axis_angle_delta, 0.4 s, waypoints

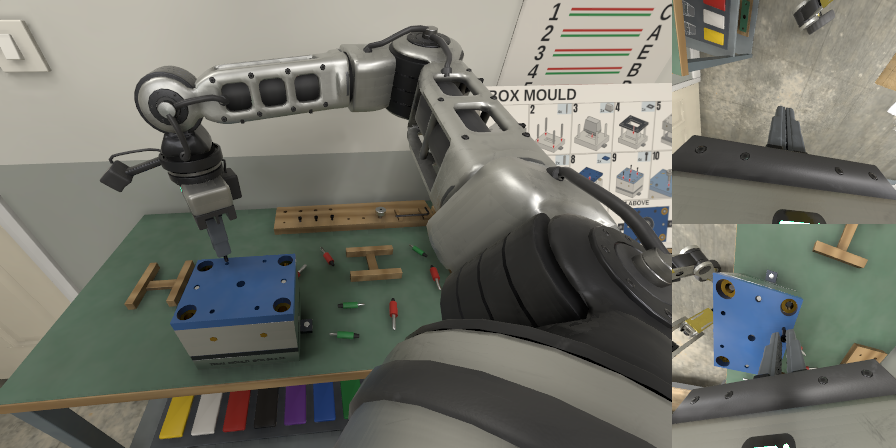R 424 -226 166, 0 0 -100, 94 -33 0, 8. L 336 259 222, 1 0 -100, -71 70 -1, 0. Base. Head -54 36. Camera 91 -71 444, 47 -65 -59, -81 -59 0

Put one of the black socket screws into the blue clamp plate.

right position: 0.0 0.1 -0.9; gripper: 0.0
left gripper: 0.5
base: 0.0 0.0 0.0
